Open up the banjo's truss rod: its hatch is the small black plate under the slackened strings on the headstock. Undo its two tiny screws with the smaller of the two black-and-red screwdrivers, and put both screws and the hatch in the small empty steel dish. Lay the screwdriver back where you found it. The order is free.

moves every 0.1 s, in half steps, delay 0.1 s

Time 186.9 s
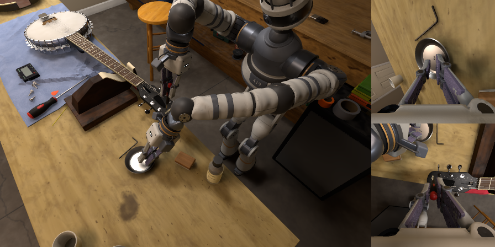C554 R488627373481598489425493565013e506594443 L468660330445581479576559529012e566615354

R504500502 L509480500
R505500503 L509480500
R505500503 L509478500
R505500503 L509478500
R505500504 L509478500
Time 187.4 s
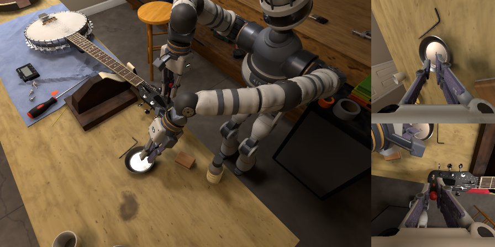C554 R489627374481597489425493565013e506594444 L471654330445581479576559529012e569611353

R505500504 L511478501
R504498502 L513480502
R502490501 L518478509504496497500
R499480502 L526476515508494493500
R482472523493498497500 L534472525513490491500e511480496
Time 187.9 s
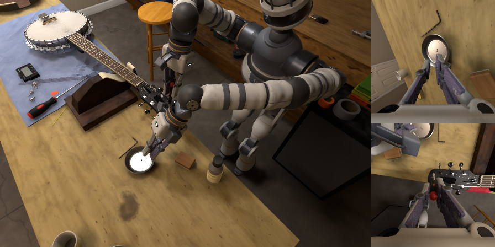C554 R490627374481598489425493565013e506593444 L474648331446581479576558530012e572607352

R465468545485496490500 L543472531518486486500
R454468560480494486500 L546470538520484485500
R454470560480494486500e460510574 L547472540521484484500
R453472557483494485500e466518566 L548472539521484484500
R450478558483494485500e470520559 L545476541521486484500
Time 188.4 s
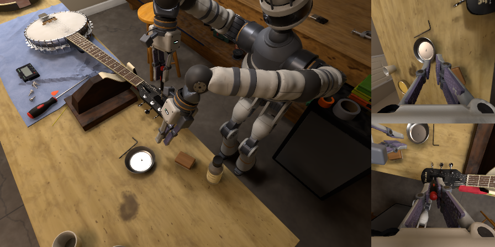C554 R482620384488597477422505563013e499593459 L483641338456588485576546545012e576600352

R448484557484494483500e476524555 L532486549521486484500
R452486554483496485500 L519496558521484484500
R468490534489498490500 L506506565521484484500
L500514569522484482500
R501500498 L498518565522484482500
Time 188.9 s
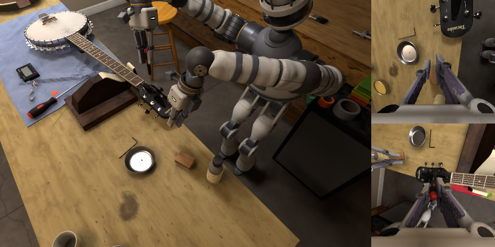C554 R470614398503592461422526557013e493598472 L492637351469595497573526563012e575597356

L497516563520484485500
L494520550513490491500
R500500500 L492524536504496495500
L490526526501498498500
L490524522
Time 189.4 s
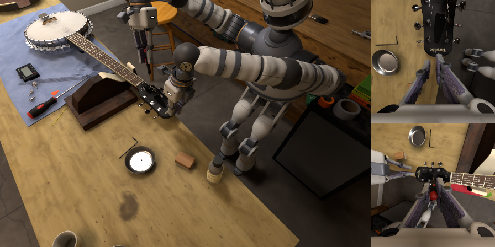C554 R470614399503592461422526556013e493598472 L491642367481598509567506574012e567601364

L494516513
hold
hold
hold
L498506499503502499500
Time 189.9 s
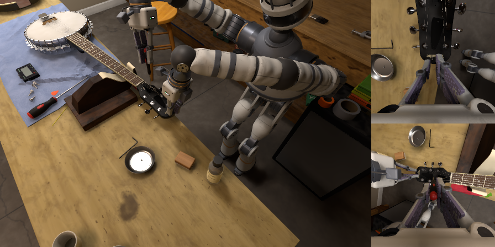C554 R470614399503592461422526556013e493598472 L489646370481598509567506574012e566602365

L499510497504502495500
L497512496504500495500
L498510499504500497500
L498510499
L498506499
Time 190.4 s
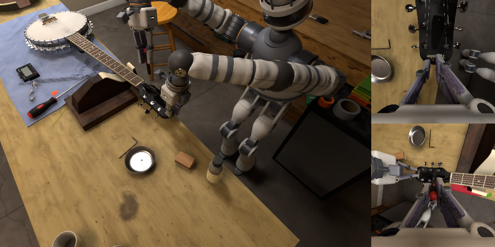C554 R469614399503592461422526557013e493598472 L489648369484598512567502574012e564605366

hold
hold
L500502500500500500488
hold
hold
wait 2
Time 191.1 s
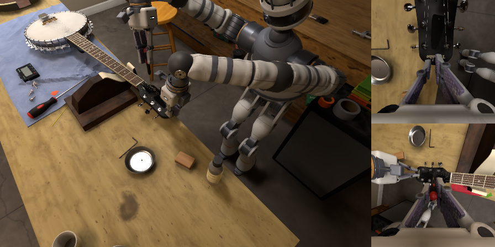C554 R470614399503592461422526556013e493598472 L489649369484598513567502574004e564605365

hold
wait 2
L500496500
L500490500
L503484499496500503500
L506482501493498505500
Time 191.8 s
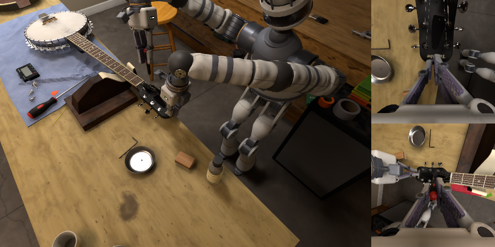C554 R469614399503592461422526556013e493598472 L489647369484598512567502574004e564605366

hold
L502494501
L500500500
hold
L499500497499502502500
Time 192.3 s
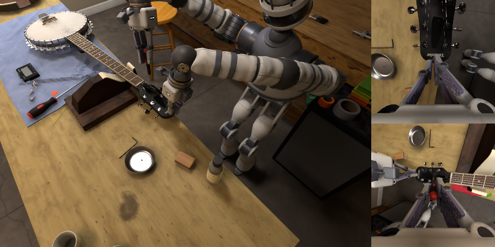C554 R469614399503592461422526557013e493598472 L489645369481598509567506574004e567602364

L490494480489510508500e503500493
L481488460480516515500e508496488
L479488448476520517500
L476492444475520519500
L473502436475520519500
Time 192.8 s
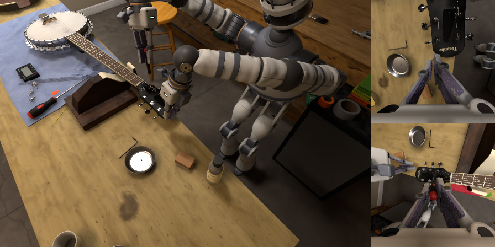C554 R470614399503592461422526556013e493598472 L486643361472596499574522564004e568601362

R501502498 L471510426473520520500
R511508487503500499500 L471518422473520518500
R518514477504498497500 L471518422475520519500
R521518470504498497500 L471518422474520521500
R522518468504498497500 L473518427475520519500e515520463
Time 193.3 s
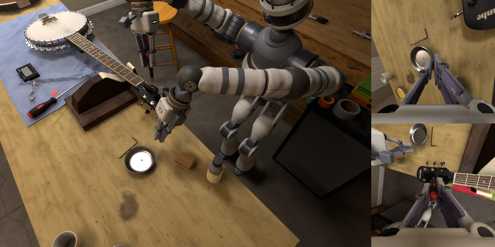C554 R472616396504593463422526556013e493598470 L478647342455588485578547542004e571603356

R524520469504498497500 L477522447482514514500e508524475
R523520471504500497500 L480524468489506508500e494522490
R523518471504500497500 L481524484
R520518472504498497500 L484526492
R515518478 L486528493
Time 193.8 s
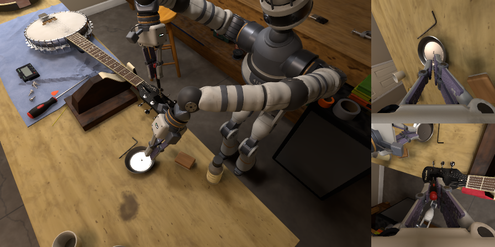C554 R477621388506594466422526557013e494598464 L473652332447582479577557529004e571608351

R506516487 L486528493
R503516495500500500500 L487528496
R502516496 L487526496500500500500
R500510496 L491516496
hold
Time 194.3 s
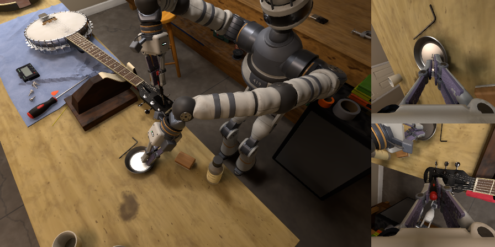C554 R479625385507594467422526556013e494600462 L470659330447582479577557529004e567614354

hold
hold
R500502500 L500500500500500500510
R502506501 L500500500500500500506
R502506501
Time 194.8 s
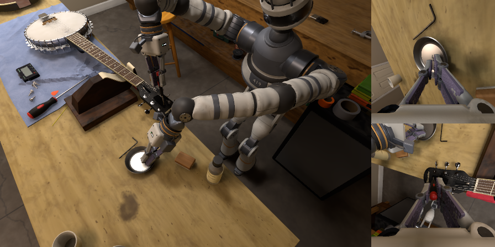C554 R479626384507594467422526556013e494600462 L469660330447582479577557529004e566615354

R501504498
R504504497
R509502495
R512502494
R513502495
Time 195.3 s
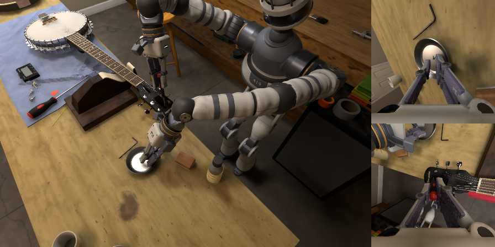C554 R481627384507594467422526557013e493600462 L469660330447582479577557529012e566615354

R512502494
R512502493e498506495
R513504491
R514504489
R513502486
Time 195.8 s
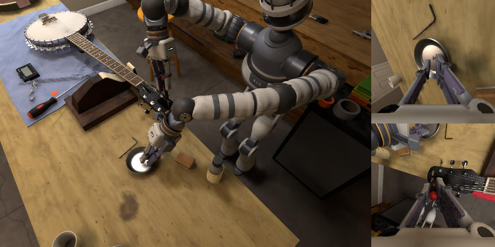C554 R484628382507594467422526557013e493601461 L469660330447582479577557529012e566615354

R513504486
R513504486
R512504488
R508502493
R504502497
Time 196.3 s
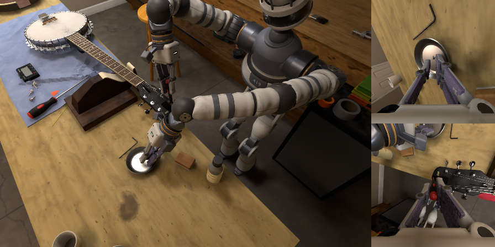C554 R488629378507594467422526556013e494601459 L469660330447582479577557529012e566615354

hold
hold
R504500497 L504492500
R507500495 L509482500
R510502494 L509478500
R507502495 L509478500
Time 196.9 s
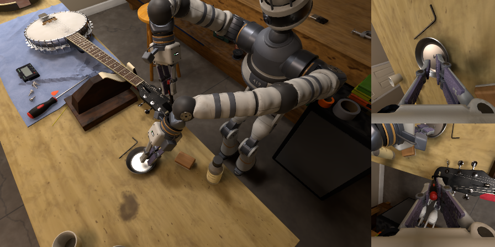C554 R488629378507594467422526556013e494600458 L470659330446582479576557529012e568614353

R507502495 L509478500
R508502493 L511478501
R511502492 L511478501
R508502493 L509478500
L511480501
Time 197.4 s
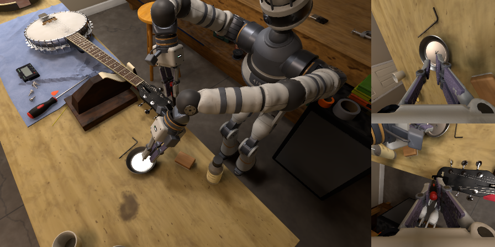C554 R491630376507594467422526556013e495600457 L473652330446582479576558529012e570609352

R500498500 L512478503503500499520
R500490504 L518478509510498498500
R500480509 L525478517519494498500
R498464523 L535478524527492495500
R493448537 L543478531534492494500e526488477
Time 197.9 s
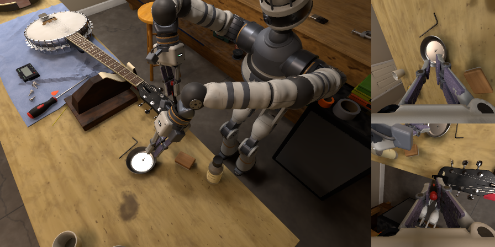C554 R491629376507594467422526556013e495599457 L476647331447583482576556533012e574605350

R493446543497502505500 L543478536537492493500e526496475
R493452543495504511500 L543480536537490493500
R488460543491504518500e497488552 L540484537537490493500
R488466543489506523500e495494557 L538488540537490493500
R488470543487508527500 L531496546537492493500
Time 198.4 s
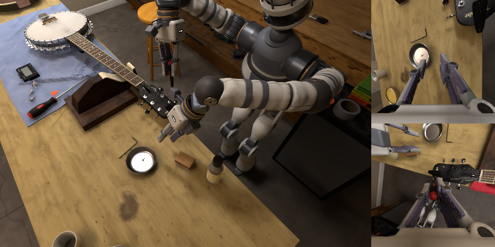C554 R490616386501593464421523557013e496594468 L487641340452587503575539554032e582602344

R489468541487508527500 L527502551534492494500
R487470540488508525500 L523510553532492493500
R488472539489506523500 L520510556532492493500
R492482525493504514500 L518512555534492494500
R497492510497502505500 L517514552531492495500
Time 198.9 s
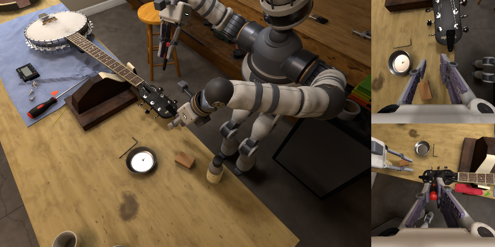C554 R486607398474584453421510561013e496593484 L494641354455585528571515569032e587603339

L510518545524494496500
L503518535512498497500
L496522527505500498500
L492522521
L495514511
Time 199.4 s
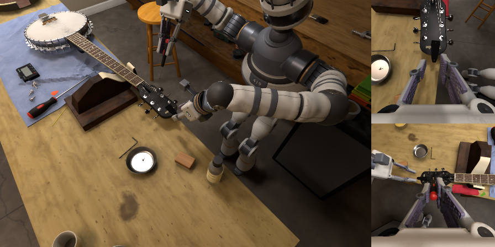C554 R486606399472583452421509561013e496593485 L496646365456580540568501574032e589605337

L498504504
R500500500
hold
L500502500
L499506502
L498510504e498510495
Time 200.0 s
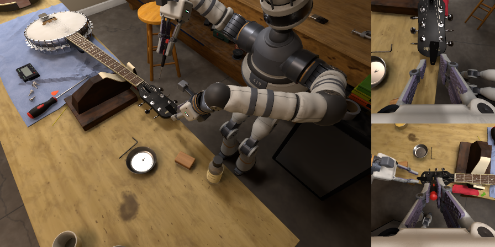C554 R486606399472583452421509561013e496593485 L496648366456580540568500574032e588605337

L496514503
L495514502
L496512505
L496512503
L497508501
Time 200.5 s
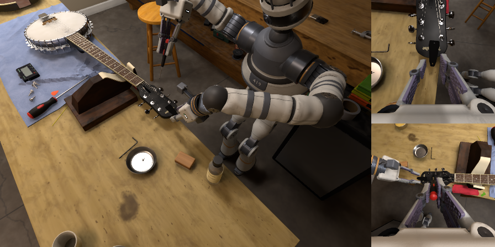C554 R486606399472583452421509561013e496593485 L495651367456580540568500574032e587607337

hold
hold
L502500501500500500479
hold
hold
hold
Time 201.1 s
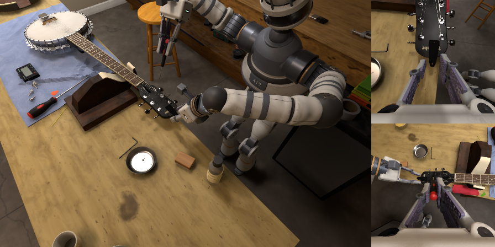C554 R486606399472583452421509561013e496593485 L495652367456580540568500574032e587608337

hold
hold
hold
hold
L501492498500500500494
L504484497
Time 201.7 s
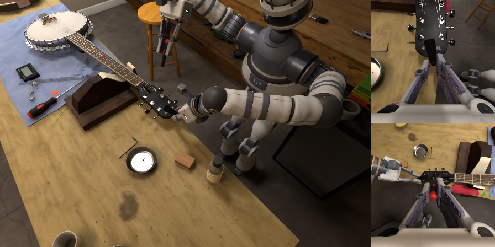C554 R486606399472583452421509561013e496593485 L495652367456580540568500574015e587608337

L508472493
L509468491
L505478494
hold
hold
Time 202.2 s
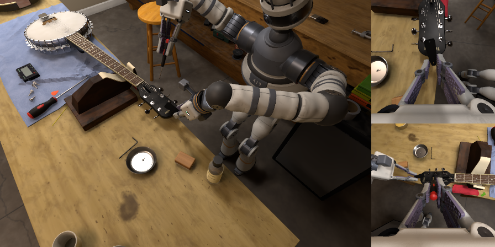C554 R486606399472583452421509561013e496593485 L496646366456580540568500574015e589605337

hold
L492496479486502502500
L481492456470504503500
L475492446461504503500
L472496447461504503500e479488525
L470500443461504503500e474494525
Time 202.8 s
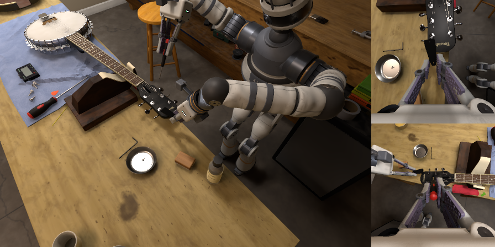C554 R486606399472583452421509561013e496593485 L494645360456584530569511571015e586602340

L466504442461504503500e472498526
L462504440460502505500
L460508439460502505500
L459510438460504505500
L460508439460504505500
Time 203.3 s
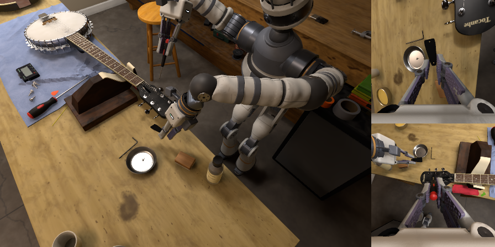C554 R486606399472583452421509561013e496593485 L485645345454589502571536560015e578602347

L461508442462504506500
L463508442463504504500
L469512454470502503500
L473516467479502503500
L482520482
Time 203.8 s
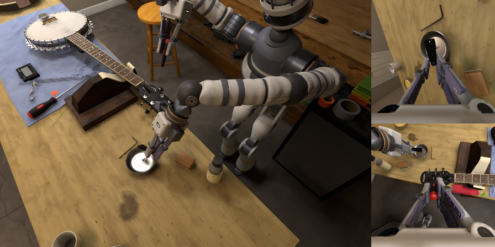C554 R486606399472583452421509561013e496593485 L476648330451583475572555542015e570607354

L488526492
L491526496
L491526496
L490526497
L490524497
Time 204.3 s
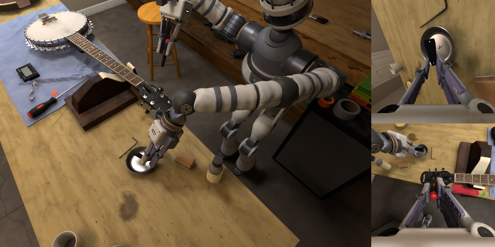C554 R486606399472583452421509561013e496593485 L471654326450581470572558538015e567611356

L495516497
hold
hold
L498508499500500500504
hold
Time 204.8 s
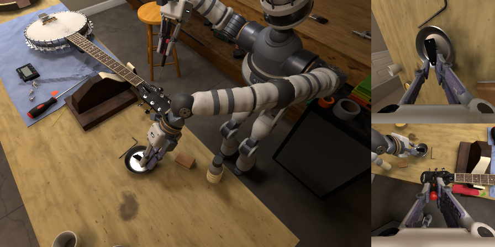C554 R486607399472583452421509561013e496593485 L470657326449581470572559538015e565613356

hold
hold
hold
L498498499
L497494501
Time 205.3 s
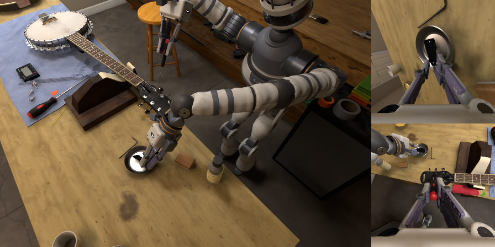C554 R486606399472583452421509561013e496593485 L470657326449581470572559538015e566613356

L495494506
L495498511
L496502509
hold
hold
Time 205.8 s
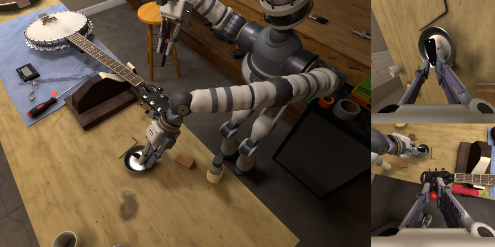C554 R486606399472583452421509561013e496593485 L469656327449581469572559537015e564614358

L496496503490504497500
L496492505478508494500
L496494505473510492500
L496498505475510492500e492498512
L497502501485506495500
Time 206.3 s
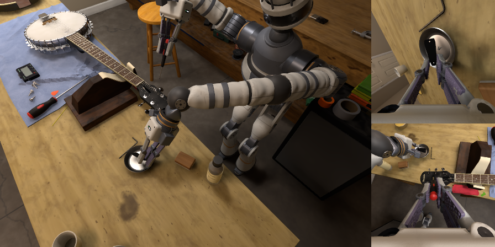C554 R486606399472583452421509561013e496593485 L469655328451578462575560526015e564612360

L499504502
L500502500
hold
hold
hold
L500500500500500500510
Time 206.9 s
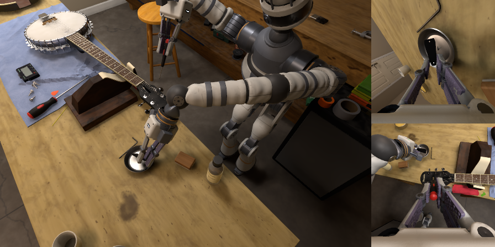C554 R486606399472583452421509561013e496593485 L468656328452577458577560520015e563613361

L500500500500500500508
hold
hold
hold
hold
hold
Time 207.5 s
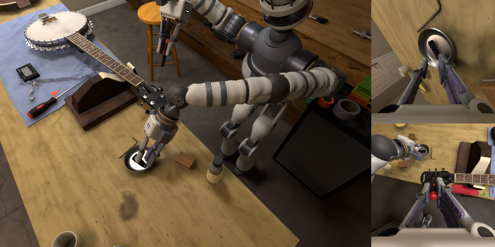C554 R486606399472583452421509561013e496593485 L468656328452577458577560520024e563613361

hold
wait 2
L502500501
L504496502
L505494503
L508492506
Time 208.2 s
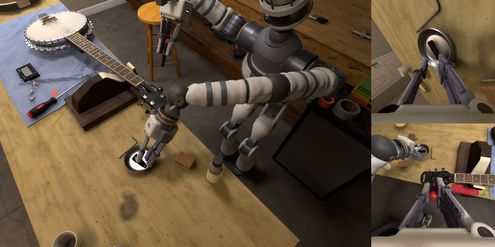C554 R486606399472583452421509561013e496593485 L468656328451577458577560520024e564612361

L508490506
L510488507
L508492506
hold
hold
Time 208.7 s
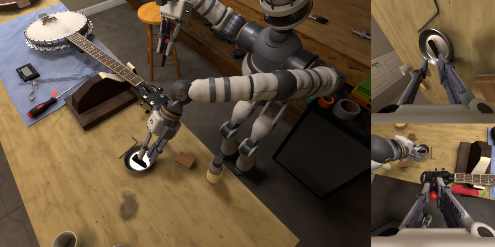C554 R486606399472583452421509561013e496593485 L471653330451577458577560520024e566608359

hold
hold
hold
L513478506513504506512
L527456513524510514500
L536444517530514516500e570460436
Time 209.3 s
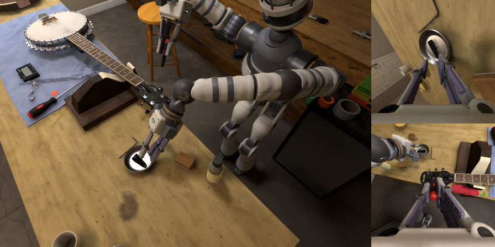C554 R485607399472583452421509561013e496593485 L472650331448577463576561522024e568606358

L534450521532514517500e565478438
L529456527532512517500
L530462534532514516500
L529464541532514516500
L528470544532514517500
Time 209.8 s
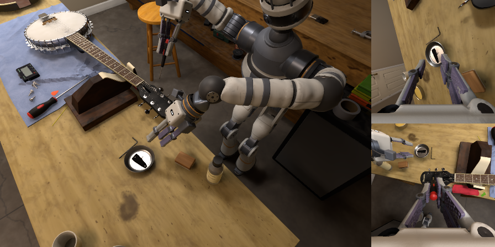C554 R486607399472583452421509561013e496593485 L480639337435575488570565530036e585599343

L528470549532514517500
L527470551532514517500
L528470549532514517500
L528472549532514516500e537532464
L526472548532514516500
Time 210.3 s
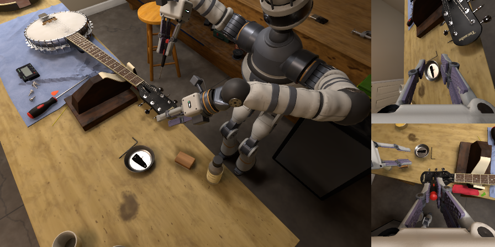C554 R486606399472583452421509561013e496593485 L488631351423562518563566542036e598601334

L527472546532514517500
L528472549532514517500
L528472549532514517500
L528470549532516517500
L529470547532516517500
